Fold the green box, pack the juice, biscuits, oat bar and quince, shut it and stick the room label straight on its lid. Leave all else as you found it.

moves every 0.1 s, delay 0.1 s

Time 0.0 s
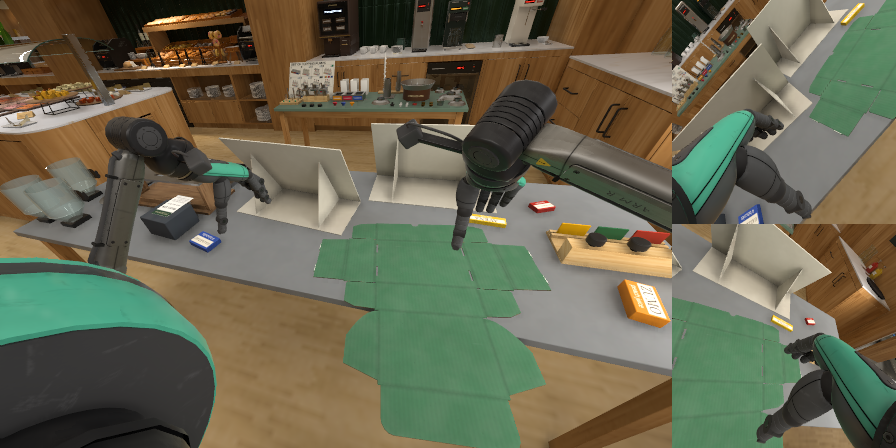C539 R549578331500600500556500583096t515488623i521606624m504606625r487607622l472604602e589549247 L445581353499600499443499418096t515512623i521394624m504394625r487393622l472396602e406592282 E534533

hold
R500496500 L510488501500506497500e492489506
R500491500e501491500 L526470502501516492500e491478519
R500487500e501486500 L538456502502522488500e496473531
R500487500e501485500 L542452503502524487500
R500487500e500488501 L543452503501525487500
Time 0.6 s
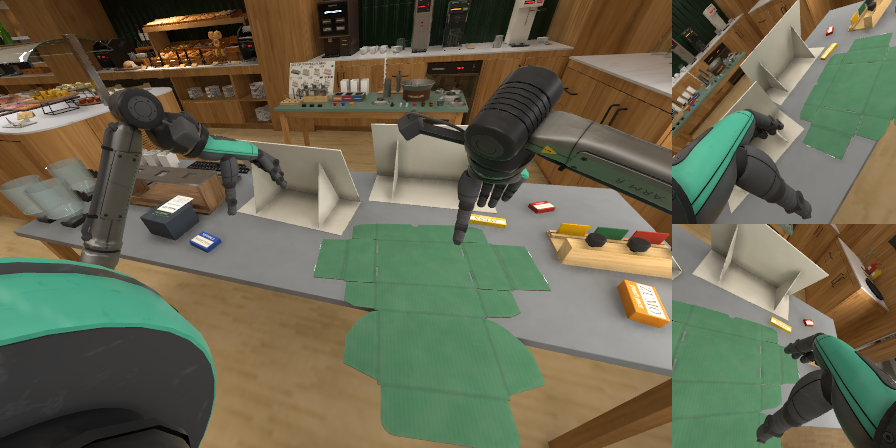C539 R549574332500600500556500583096t515488623i521606624m504606625r487607622l472604602e590544247 L459566354513599499424509436096t515512623i521394624m504394625r487393622l472396602e404582293 E534533

R500486500 L542452504501525486500
R500487499 L542453504501525486500
R500486499 L542452504502525486500
R500487500 L540454504502523486500
R500488500 L537457504502521486500e521471527
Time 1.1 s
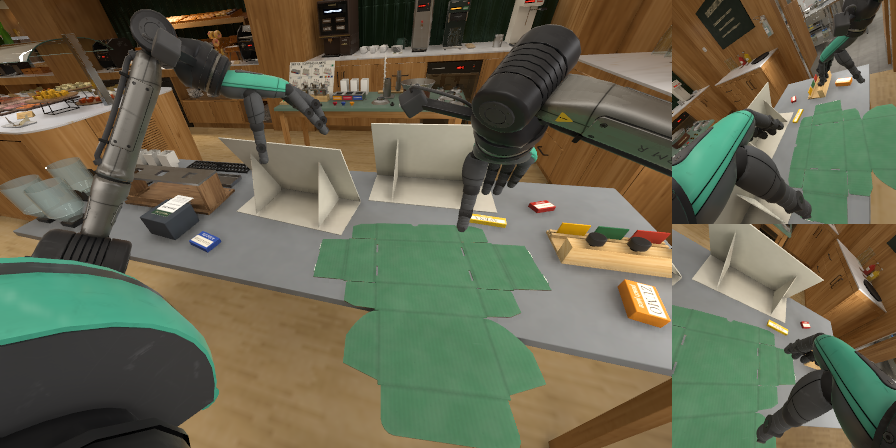C539 R549567331500600500556500583096t515488623i521606624m504606625r487607622l472604602e589540247 L481542356532594491408529474096t515512623i521394624m504394625r487393622l472396602e408562309 E534533

R500489500 L536459505501521487500
R500487500 L539457505501522487500
R500488500e500489499 L539460504502521488500
L525475501502513492500
R501497499 L509490499
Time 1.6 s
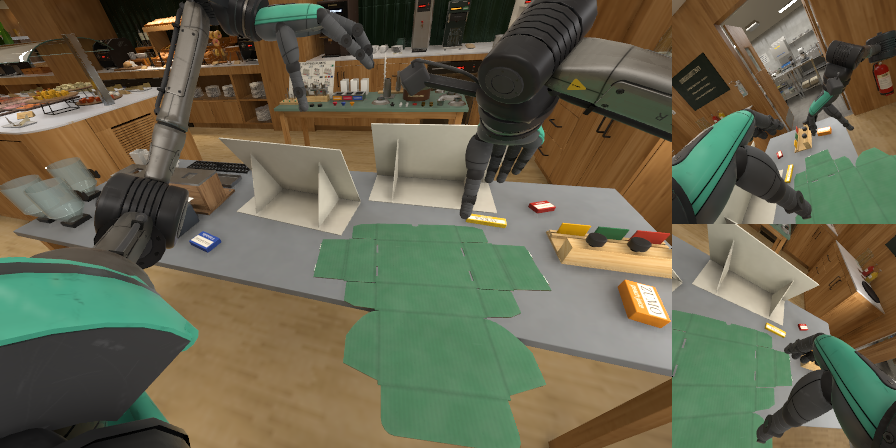C539 R549562331500600500556500583096t515488623i521606624m504606625r487607622l472604602e589537248 L498524357544587479411546506096t515512623i521394624m504394625r487393622l472396602e426555321 E534533

hold
hold
hold
hold
hold
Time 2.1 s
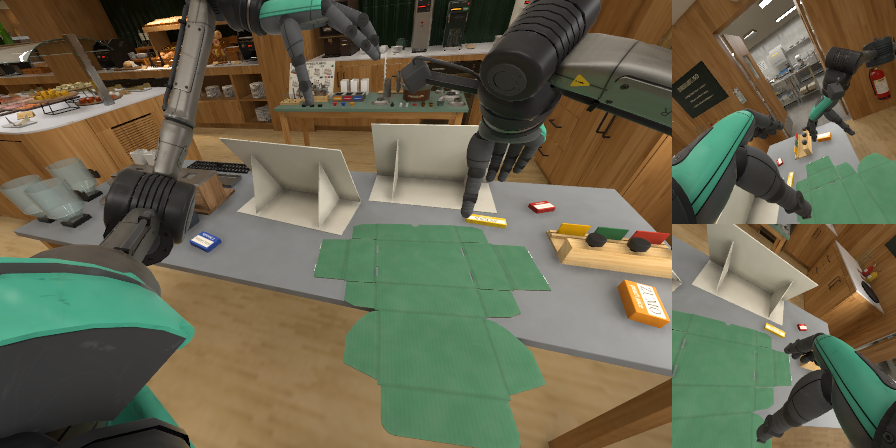C539 R549562331500600500556500583096t515488623i521606624m504606625r487607622l472604602e589536247 L499523357545587479412547507096t515512623i521394624m504394625r487393622l472396602e430554322 E534533

R501500500
R500500500
hold
L500500500
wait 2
R498501499500500502500
R496502499500500504500
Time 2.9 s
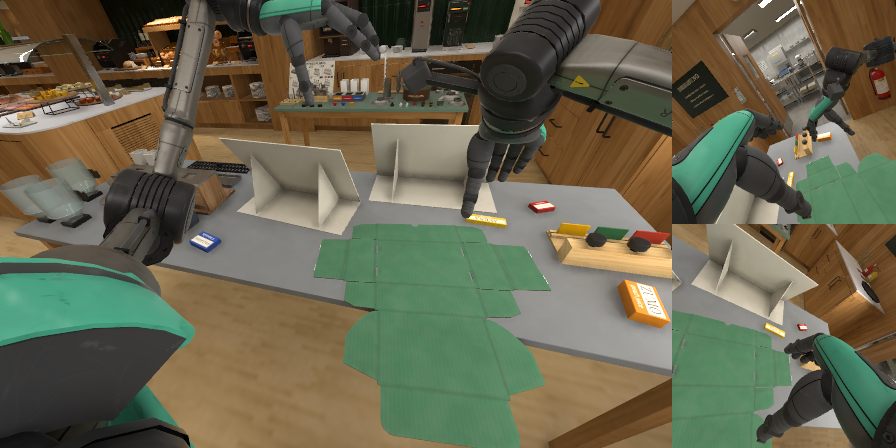C539 R549562331499600500556501583096t515488623i521606624m504606625r487607622l472604602e589537247 L499523357545587479412547507096t515512623i521394624m504394625r487393622l472396602e429554322 E534533

R494504499499499507500e503501498
R492504498499499509500e504500497
R490505497498500512500e505501496
R487505497498500515500e505503496
R484506496498500519500e507504494
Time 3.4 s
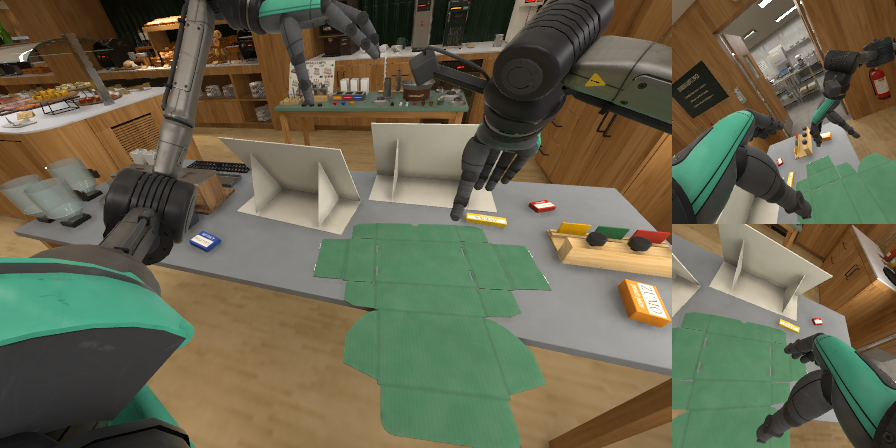C539 R543565330481598497554513583096t515488623i521606624m504606625r487607622l472604602e591537246 L499523357545587479412547507096t515512623i521394624m504394625r487393622l472396602e429554322 E534533

R481504495497500521500e507504494
R479502494496501524500e507504494
R478499493496503527500e509506492
R477494493496504530500e510506490
R476488492495505532500e510506490
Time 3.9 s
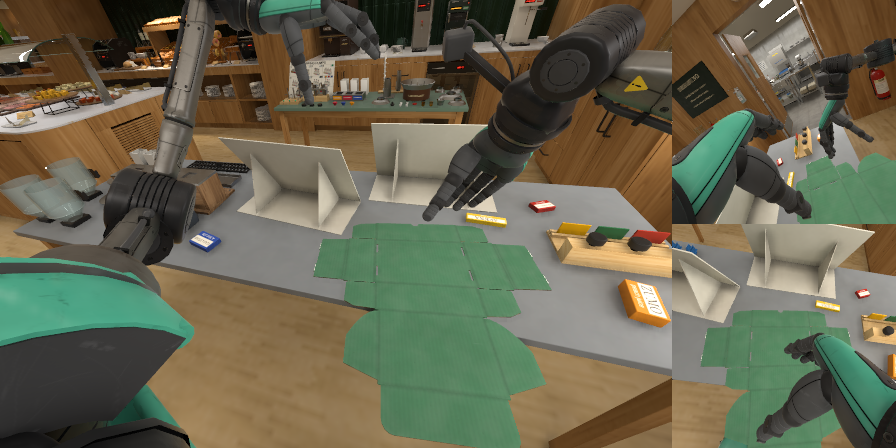C539 R531565327441581493545540580096t515488623i521606624m504606625r487607622l472604602e595540242 L499523357545587479412547507096t515512623i521394624m504394625r487393622l472396602e429554322 E534533

R477482492493506535500e511506488
R480477494491508537500e511507488
R484469496490510540500e511507487
R489463498489512542500e511508487
R497457501488513544500e512508485
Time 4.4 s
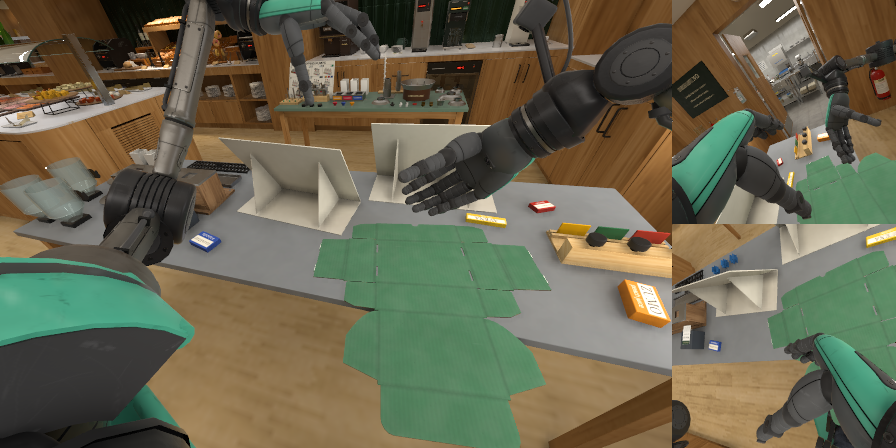C539 R520552325406533496522570568096t515488623i521606624m504606625r487607622l472604602e599542238 L499523357545587479412547507096t515512623i521394624m504394625r487393622l472396602e429554322 E534533

R507453504486514545500e511509485
R517450508483516547500e511509483
R528450512481517548500e511508482
R540453515480517549500e511509482
R553459518478518550500e510510482
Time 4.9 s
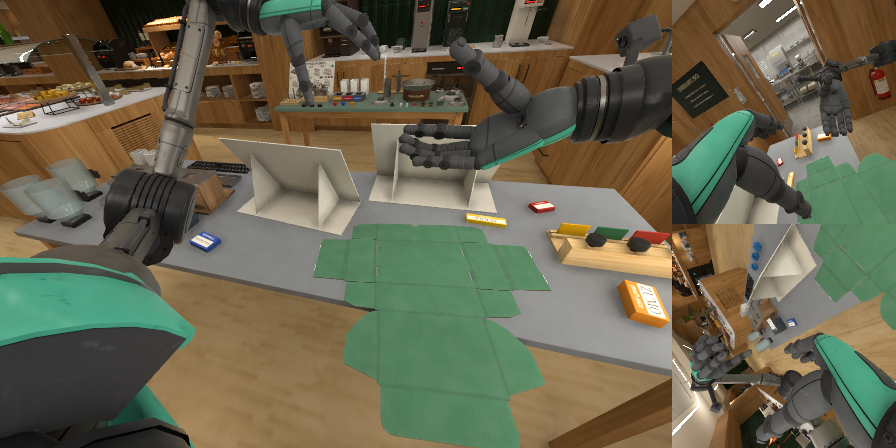C539 R530522331418452529466584543096t515488623i521606624m504606625r487607622l472604602e606547228 L499523357545587479412547507096t515512623i521394624m504394625r487393622l472396602e430554322 E534533

R564467520476518551500e510509480
R573476520475518552500e509508480
R579489519475518552500e509508479
R582500516474518552500e508506479
R581512512474517551500e508505479
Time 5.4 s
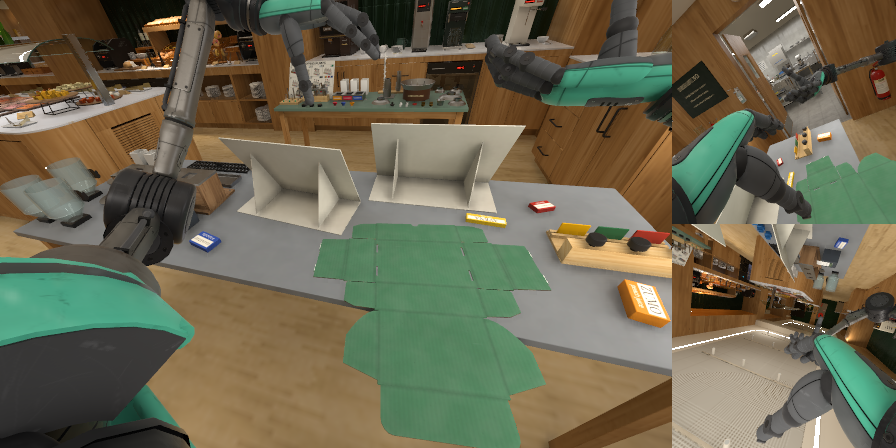C539 R570512342493432573416544533096t515488623i521606624m504606625r487607622l472604602e610550218 L499523357545587479412547507096t515512623i521394624m504394625r487393622l472396602e429554322 E534533

R577518506475515549500
R569525501476513546500
R561526497477512544500
R552530492477511543500e505496483
R544532488478509542500e504496483
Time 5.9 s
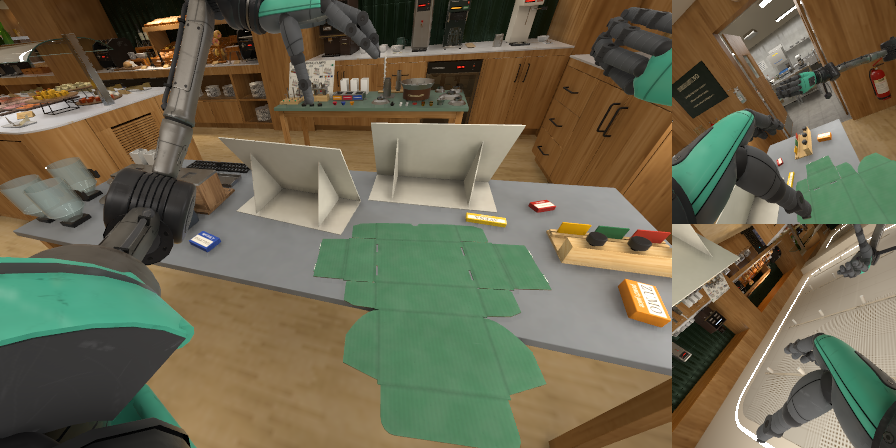C539 R606526343549488586413487547096t515488623i521606624m504606625r487607622l472604602e614549208 L499523357545587479412547507096t515512623i521394624m504394625r487393622l472396602e429554322 E534533

R536534484479508540500e504496482
R533531480479508539500e503497483
R531527475479509538500
R531519469479509536500
R531511463480508533500e503493482
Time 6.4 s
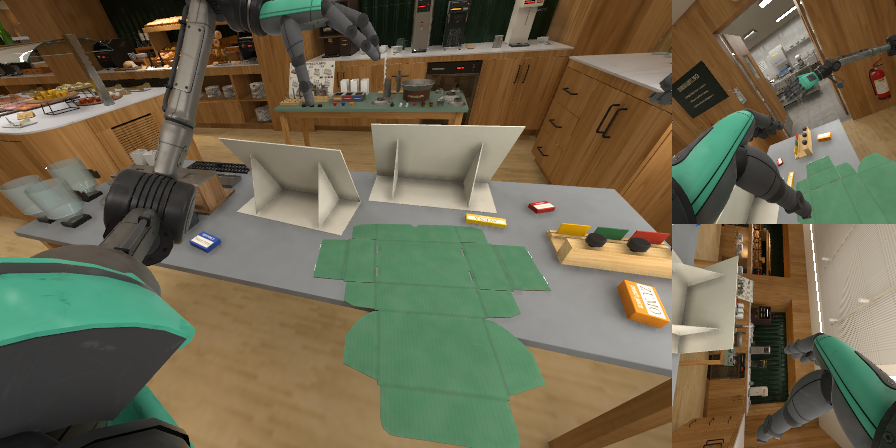C539 R622543333548547574439458567096t515488623i521606624m504606625r487607622l472604602e615548201 L499523357545587479412547507096t515512623i521394624m504394625r487393622l472396602e429554322 E534533

R527501457481506531500e502495483
R521494455483503529500e501497484
R513488454485500527500e501494486
R505484454488497524500e501494487
R499481455490495522500e500496486
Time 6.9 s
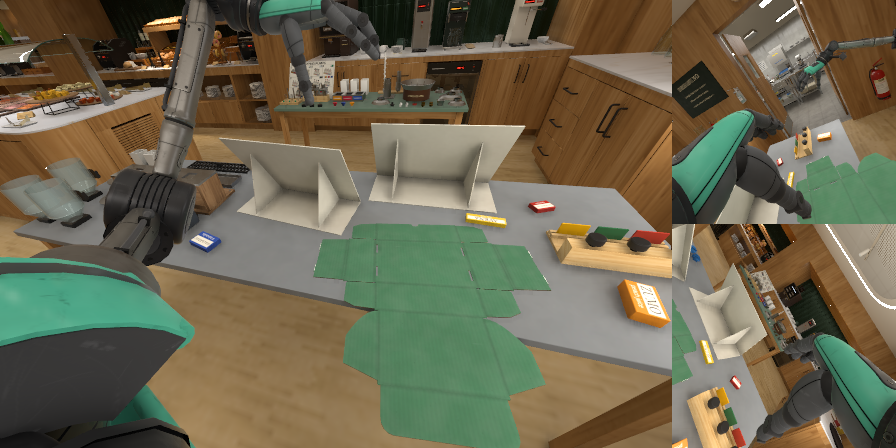C539 R631542308513586549467457584096t515488623i521606624m504606625r487607622l472604602e616545190 L499523357545587479412547507096t515512623i521394624m504394625r487393622l472396602e429554322 E534533

R496479456492493519500e500496488
R493478458493491517500
R493477460495490515500
R492478463497490513500
R492480466498491511500
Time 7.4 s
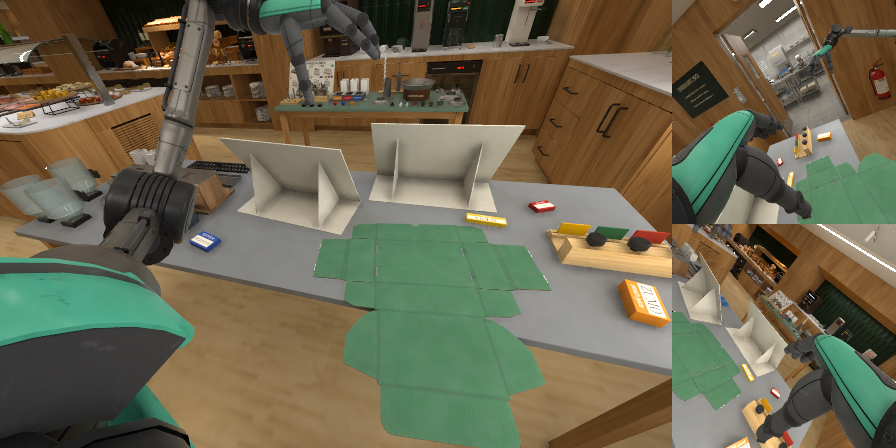C539 R627531286481590540468456584096t515488623i521606624m504606625r487607622l472604602e616543184 L499523357545587479412547507096t515512623i521394624m504394625r487393622l472396602e429554322 E534533

R493483470498492509500
R494485474498493507500
R495487479499493505500
R496490484500495503500
R498494489500497502500
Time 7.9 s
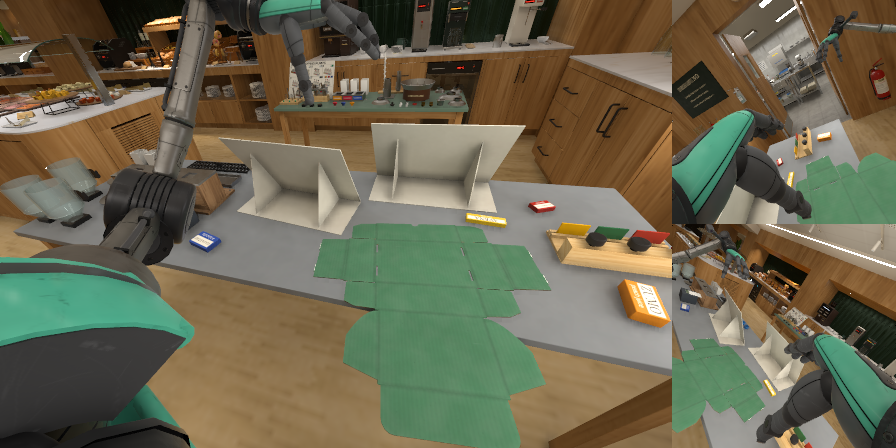C539 R623524273466587535463453580096t515488623i521606624m504606625r487607622l472604602e615542181 L499523357545587479412547507096t515512623i521394624m504394625r487393622l472396602e429554322 E534533

R499497494
R500499498499499501500
hold
hold
hold
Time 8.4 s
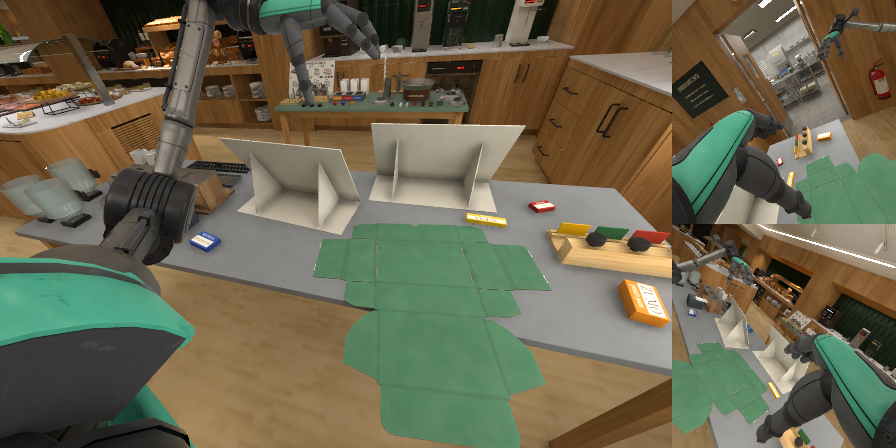C539 R623523271464587534462453580096t515488623i521606624m504606625r487607622l472604602e615542181 L499523357545587479412547507096t515512623i521394624m504394625r487393622l472396602e429554322 E534533

hold
hold
R499499500
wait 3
R499502500e500505501 L500501500
R500508501e502517508 L501508501499500501500e506510503
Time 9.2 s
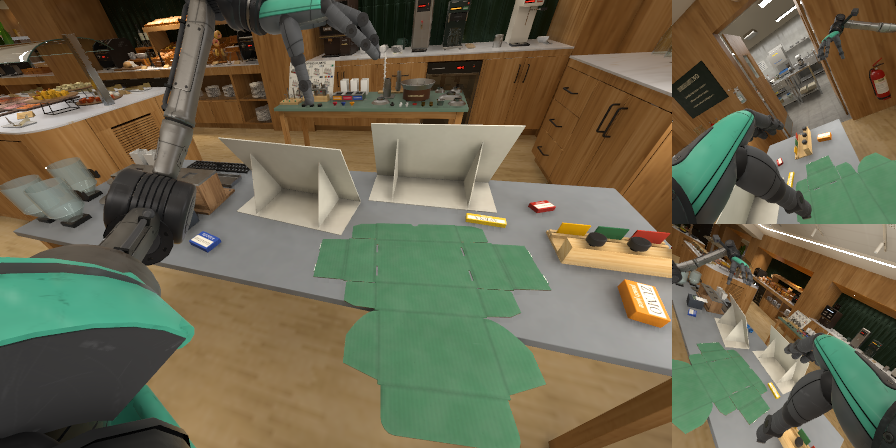C539 R623523272464587534462453580096t515488623i521606624m504606625r487607622l472604602e615542181 L499523357545587479412547507096t515512623i521394624m504394625r487393622l472396602e429554322 E534533

R501517501e503530514 L501517501e510522505
R502526502e504540515 L502526502e511531506
R502528502e504541514 L502527502e508533505
R500526501e504538513 L501527501e507532506
R499521500e504534513 L500521499e506528507
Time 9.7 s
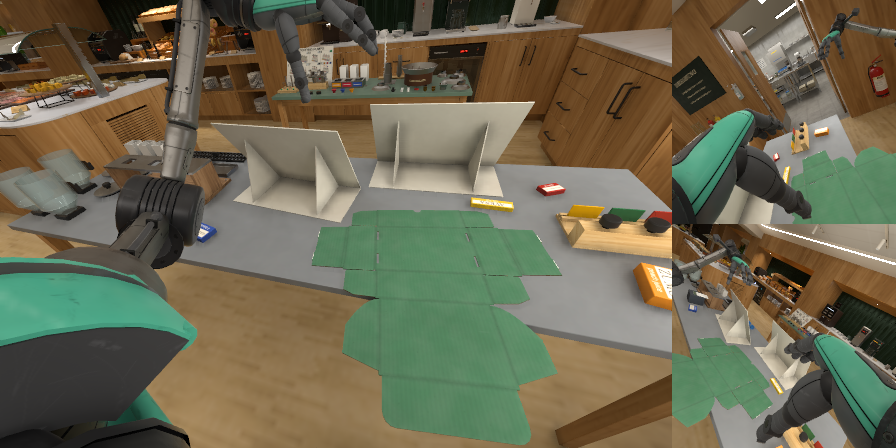C541 R620524268464587534462453580096t515488623i521606624m504606625r487607622l472604602e614549183 L496524354544587479412546506096t515512623i521394624m504394625r487393622l472396602e430557320 E534533

R499520499e504532513 L499519499e506527507
R499520499e504532513 L499519499e506526507
R499519499e504531513 L500519499e506526507
R499517499e504530515 L500517499e506525508
R499511498e505528519 L499511498e507522509
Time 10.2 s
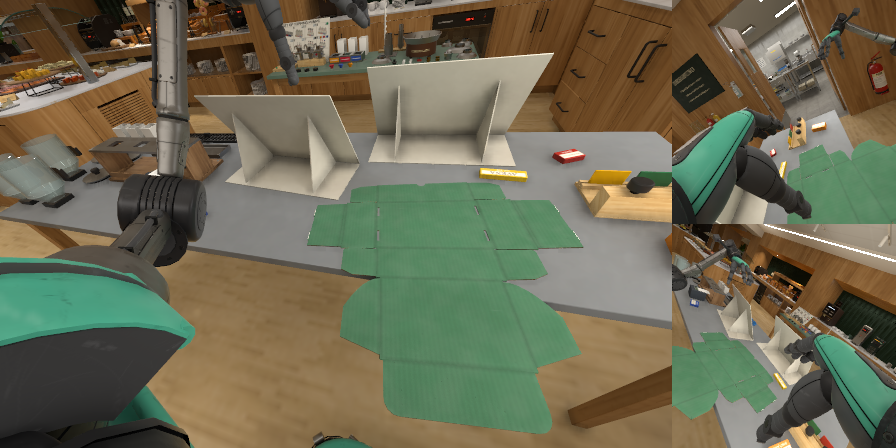C544 R616520263464587534462453580096t515488623i521606624m504606625r487607622l472604602e613552185 L491520348544587479412546506096t515512623i521394624m504394625r487393622l472396602e429557317 E534533

R498503497e503518517 L498503497500501499500e506512507
R498498498e501507510 Le503504503
L498497498
hold
L500501500
